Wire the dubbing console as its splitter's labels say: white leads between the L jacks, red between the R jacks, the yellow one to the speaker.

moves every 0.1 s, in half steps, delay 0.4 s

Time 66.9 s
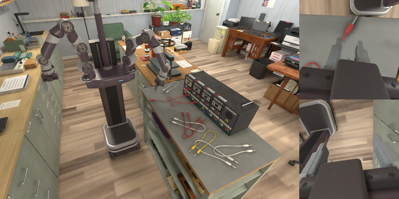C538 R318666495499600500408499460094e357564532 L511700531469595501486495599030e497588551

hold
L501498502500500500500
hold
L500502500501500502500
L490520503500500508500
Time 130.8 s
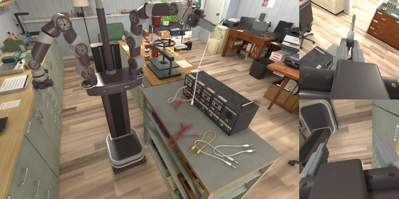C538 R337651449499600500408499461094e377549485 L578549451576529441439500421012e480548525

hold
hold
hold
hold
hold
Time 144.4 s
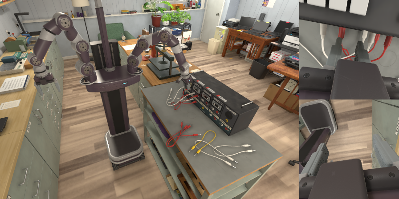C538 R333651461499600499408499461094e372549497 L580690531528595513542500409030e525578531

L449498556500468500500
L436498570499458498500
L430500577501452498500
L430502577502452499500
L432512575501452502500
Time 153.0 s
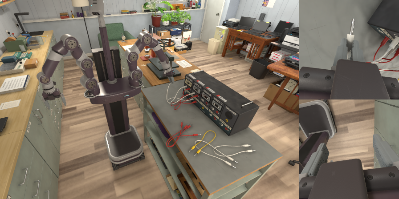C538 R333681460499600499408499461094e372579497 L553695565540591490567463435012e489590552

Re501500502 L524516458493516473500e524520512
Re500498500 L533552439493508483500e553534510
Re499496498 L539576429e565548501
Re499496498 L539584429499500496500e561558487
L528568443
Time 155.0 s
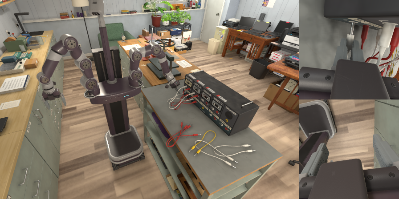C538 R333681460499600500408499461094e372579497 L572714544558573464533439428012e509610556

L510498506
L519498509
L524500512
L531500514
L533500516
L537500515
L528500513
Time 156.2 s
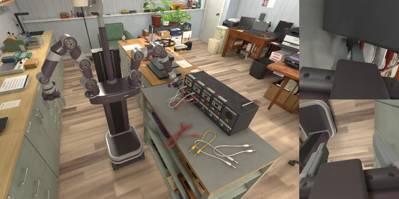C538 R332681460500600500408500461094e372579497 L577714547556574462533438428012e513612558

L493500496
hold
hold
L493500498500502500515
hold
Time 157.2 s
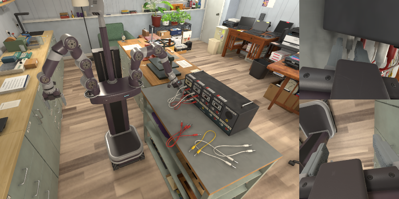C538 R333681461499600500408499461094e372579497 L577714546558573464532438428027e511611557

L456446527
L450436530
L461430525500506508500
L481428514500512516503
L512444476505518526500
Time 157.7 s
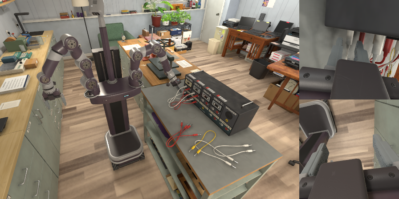C538 R333681461499600500408499461094e372579497 L572709549558573463532438428027e505605558

L535464432510522530500
L536482399515520523500
L521492382518514514500
L507496376521510509500
L499496376521508507500
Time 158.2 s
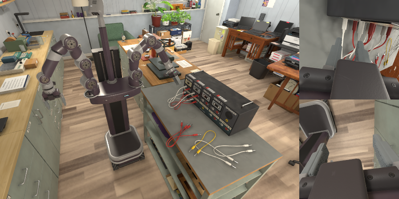C538 R333681461500600499408499461094e372579497 L568691550545580461533444424030e502592555

L497498376521508507500
L496500379522508506500
L494500379522508506500
L491498378520508505500
L485498380520508505500
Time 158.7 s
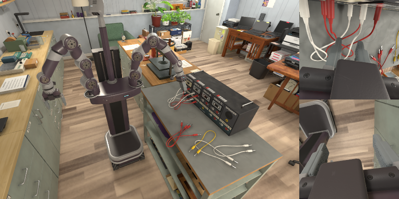C538 R333681460499600500408499461094e372579497 L572690518531591473529464411030e505589537

L479500379522508504500
L470510386523508500500
L461520395521508494500
L457526421518506491500
L464526452513504488500
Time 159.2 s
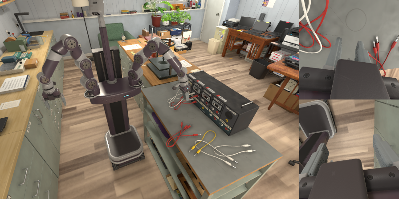C538 R333681460499600500408499461094e372579497 L570690485524597490523484404030e508594517

L478516479
L491504496499502498500
hold
hold
hold
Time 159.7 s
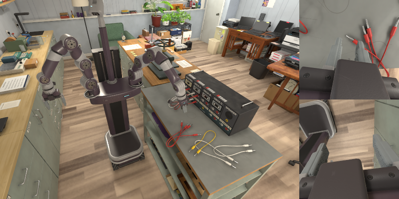C538 R333681460499600500408499461094e372579497 L561696463530595506517500402030e505601502

hold
L501498502
L501498504
hold
hold
hold
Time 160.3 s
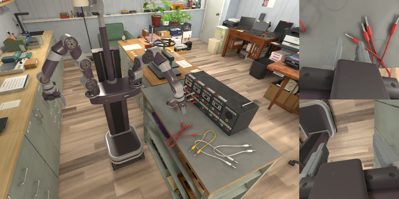C538 R333681460499600500408499461094e372579497 L560696463530595505517500401030e505600502

B504500500
B515500500
B530500500
B543500500
B552501500
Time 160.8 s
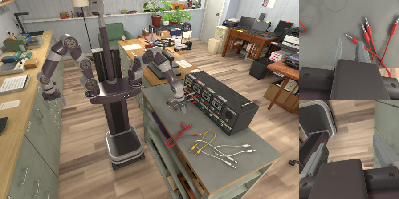C538 R333681460499600499408499461094e372579496 L561696463530595505517500401030e506600502

B556501500
B552500500
B544500500
B531500500
B516500500
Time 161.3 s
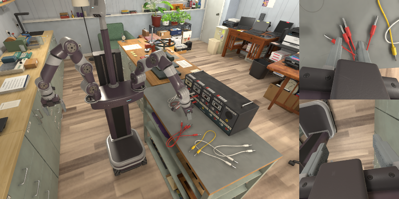C538 R342681438499600500408499461094e382579475 L570696441530595505517500401030e515601481

hold
hold
L499498504500500500500
hold
hold
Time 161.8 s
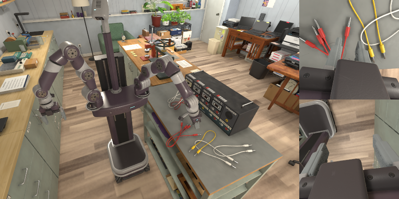C538 R348681425499600500408499461094e387579462 L576696428530595505517500401030e520600468

hold
hold
hold
L497520503
L496544501
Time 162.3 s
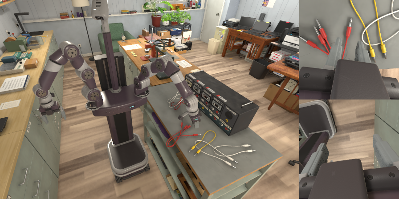C538 R348681425499600500408499461094e387579462 L576696428530595505517500401030e520601468

L496554501
L496548501
L497530503
hold
hold
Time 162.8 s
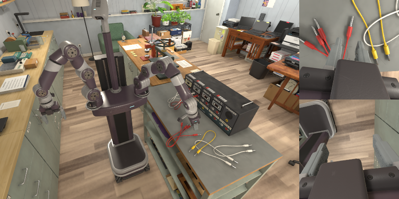C538 R348681426499600500408499461094e387579462 L575704429530595505517500401030e522604465

hold
L511520503501502489500
L522542504503504482500
L522556504502504483500
L516558504501504487500
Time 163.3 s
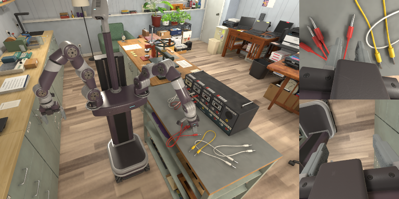C538 R348681426499600500408499461094e387579462 L575708429530595505517500401030e523606464

L509542502500502492500
L502526501
hold
hold
L499500502
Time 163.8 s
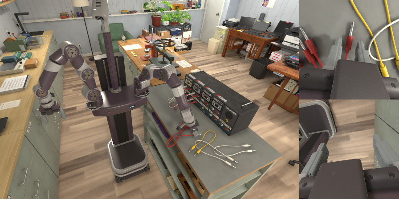C538 R348681426499600500408499461094e387579462 L579721429541591506514500401030e526615460

hold
hold
hold
L501500502500500500470
hold
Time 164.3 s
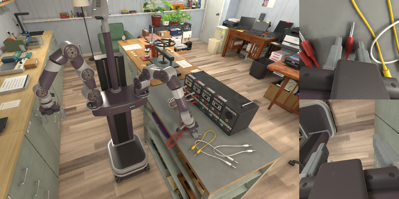C538 R348681426499600500408499461094e387579462 L579722429542591505514499401030e526616459

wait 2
L500496500
L501476502
L506454507500498500500
L524440527500492500500
L547440549501484502500
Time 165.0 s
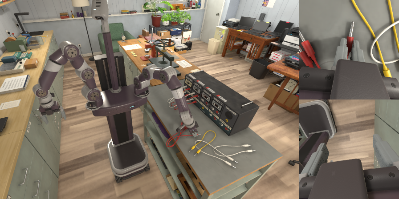C538 R348681426499600500408499461094e387579462 L579722429542591506514500401012e526616459

L568460566501478502500
L581484575500476500500
L584502578500476500500
L580508573502478499500
L562518560501482498500
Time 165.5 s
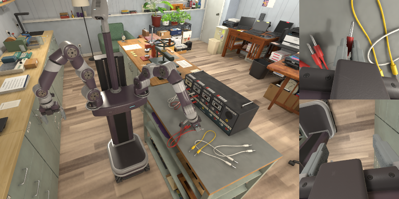C538 R348681426500600500408499461094e387579462 L586710436541591509522499402012e529609467

L540524541499488498500
L518516520499494498500
L506504507
hold
hold
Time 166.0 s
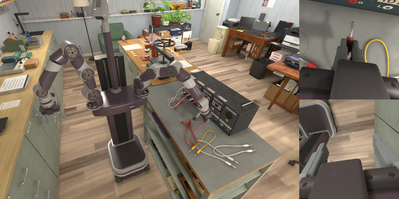C538 R348681426499600500408499461094e387579462 L606712454538591517541500409012e540616473

hold
hold
L498498501
L498498499
hold
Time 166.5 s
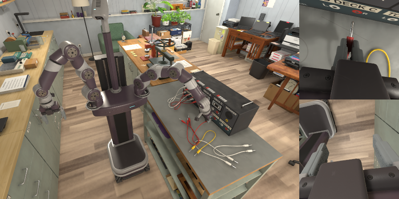C538 R348681426499600500408499461094e387579462 L608714456538591517542500409012e541616474

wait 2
L514496506502500499500
L527496509501500498500
L528498511
L521496509
L510498508
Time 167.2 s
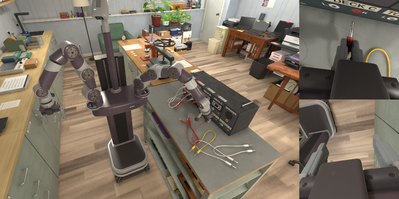C538 R348681426499600500408499461094e387579462 L608714455538591517542500409012e541617473

hold
hold
hold
L508496506
L518496512
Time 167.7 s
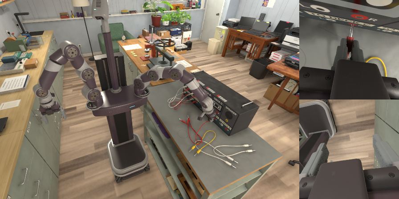C538 R348681426499600500408499461094e387579462 L614714457539590518542500409012e543619475

L525498514
L529498515
L531498516
L536498519
L530498517
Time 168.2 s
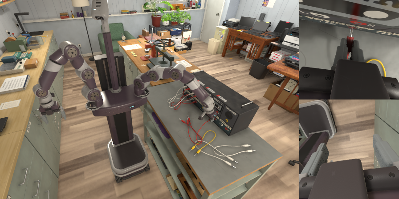C538 R348681426499600500408499461094e387579462 L616713458538591517542500409012e545621475

hold
L520498511
L517498510
L505498505
L494498500
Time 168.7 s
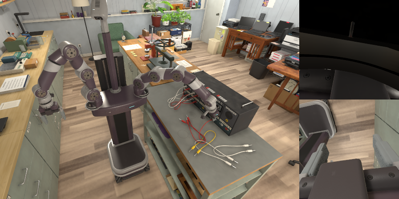C538 R347681425500600500408500461094e387579462 L619713460537591517542500409012e547623477

L491498498
hold
hold
hold
L494498502501500502515
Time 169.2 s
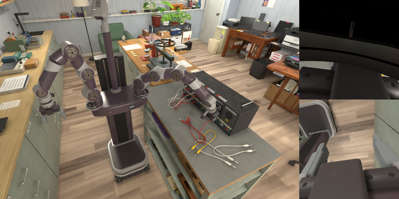C538 R348681426499600500408499460094e387579462 L619713460539590517542499409012e546621476

hold
hold
hold
L491486496
L477464492
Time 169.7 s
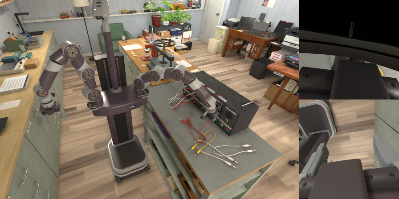C538 R348681426499600500408499461094e387579462 L619714460539590518542500409025e546621476

L463458485500500500503
L450468478
L457482481
L477492492
L494498500500500500500
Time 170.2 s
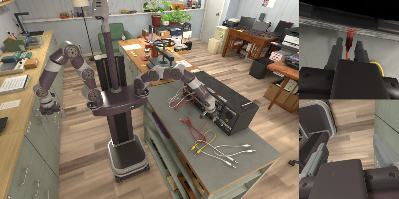C538 R348681426499600500408499461094e387579462 L616709458539591518542500409030e542616475

hold
hold
R498496501 L499496502
R498486501e500486500 L499484502e502484499
R498472501e499470498 L500470500e502468499
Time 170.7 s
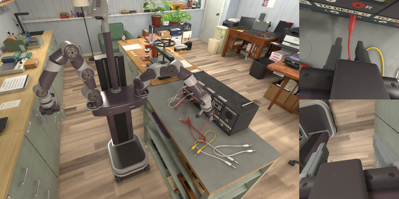C538 R348681426499600500408499461094e387579462 L609706455539590518542500409030e539613474

R499458502e500458500 L500458500e502458499
R499448502e503454503 L499448502e498452501
R499444502e505454505 L497444503e497450503
R499452502e502456501 L499450502e498454501
R499456502e500456500 L500454500e500456500
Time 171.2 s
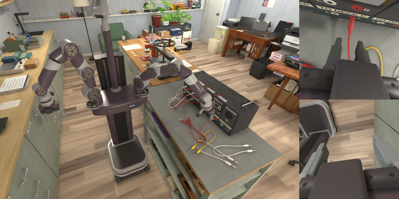C538 R348677426499600500408499461094e387573462 L609701455539590518542500409030e539607474

R500456500e500456500 L500454500e500456500
R500458500e499456498 L498456501e500458500
R499458502e498458499 L499456502e500458500
R497456503e500456500 L499454502e500456500
R499460502e498458499 L499458502e502458499
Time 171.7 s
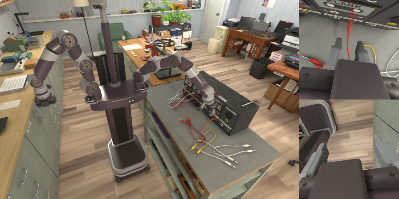C538 R348663426499600500408499461094e388561463 L609688455539590518542500409030e538594475

R498468501e494458493 L498466501e503462497
R498482501e494472493 L498480501e503476497
hold
hold
hold
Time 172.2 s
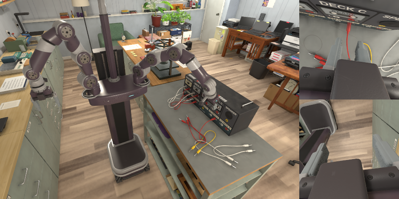C538 R348652426499600500408499461094e387550462 L609677455539590518542500409030e539583474

hold
hold
B503500500
B513500500
B526500500
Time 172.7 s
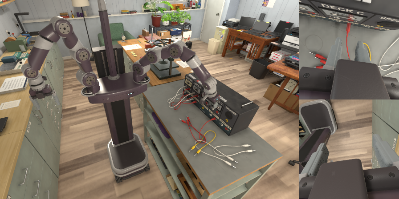C538 R348650426499600500408499461094e387548462 L609675455539590518542500409030e539582474

B539500500
B550500500
B556500500
B558500500
B557500501
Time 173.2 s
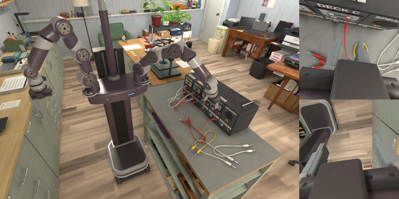C538 R350650420500600499408499461094e391548453 L611674449539590517542499409030e543582465

B553501501
B544501500
B534500500
B520500500
hold
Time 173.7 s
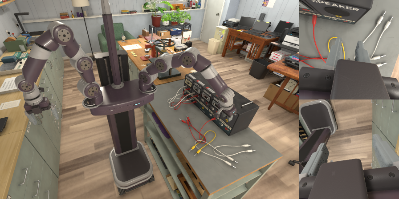C538 R363650390499600500408499461094e403548425 L624675420539590518542500409030e555582437

hold
R498498507
hold
R502500493
hold
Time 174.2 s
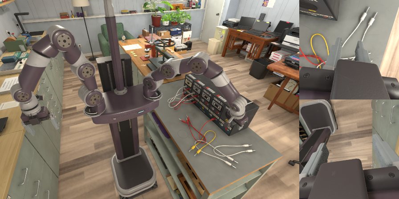C538 R368650379499600500408499460094e407548416 L629675409539590518542500409030e559581429

hold
hold
hold
hold
L486506510500488500500
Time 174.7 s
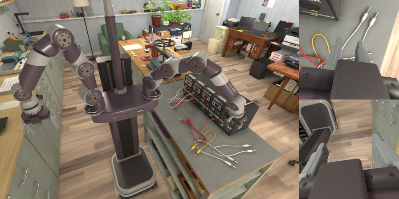C538 R368650379499600500408499461094e407548416 L629675409539590518542500409030e559582428

L473512522500474500500
L460520534499462502500
L450524543497452503500
L444528547497446503500
L444528547499446502500
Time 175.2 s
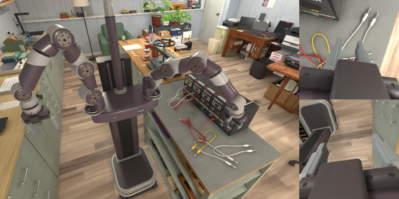C538 R368650379499600500408499461094e407548416 L627676411537591520547500412030e558582428

L442528547499446502500
L444528547498446501500
L442530547496446501500
L444528547496448501500
L446526546497446503500
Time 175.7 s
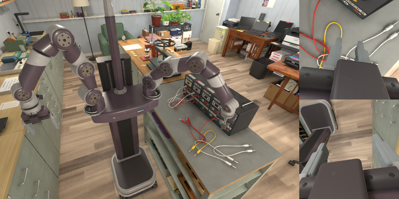C538 R368650380499600500408499461094e407548416 L613684422523592532582500442030e558582429

L444528547497446503500
L444530547498446501500
L444530547498446499500
L444528547496446499500
L442528547496448499500
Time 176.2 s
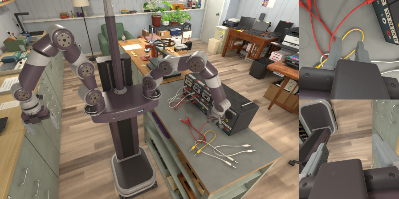C538 R368650380499600500408499461094e407548416 L598692434504593536599500490030e560583433

L442528547498446499500
L444528547498446499500
L446528546498448499500
L446528544498448499500
L454522536498458499500
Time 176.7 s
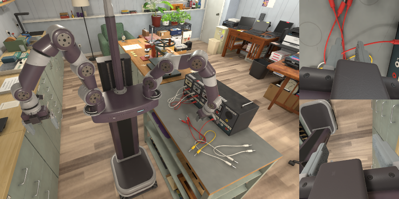C538 R368650380499600500408499461094e407548416 L583700447487594531592499540030e562584441

L468514526498470499500
L483508515500484500500
L495502504
hold
L500498500500500500500
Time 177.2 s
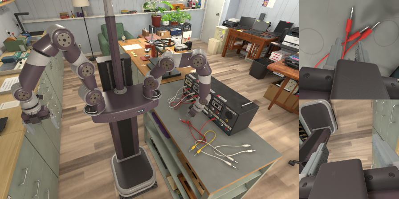C538 R368650380499600500408499461094e407548416 L570707458477595520565500576030e564586451

L499500502500502500497
L488516510504508505500
L480534516509516510497
Re500498500 L476540519511520511500e499552488
Re499498498 L478538517511520511500e485552490
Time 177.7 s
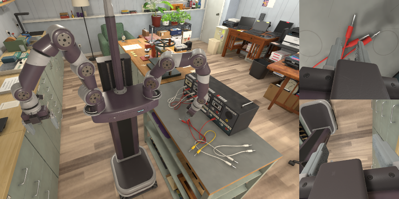C538 R368650380499600500408499461094e407548416 L569708459476595519561500579030e564586452

Re501498498 L484530511e488540495
L493522504502504501500e498524499
Re502502501 L499522502e498522501
Re500498500 L500522500e498522501
L500516500e500514500
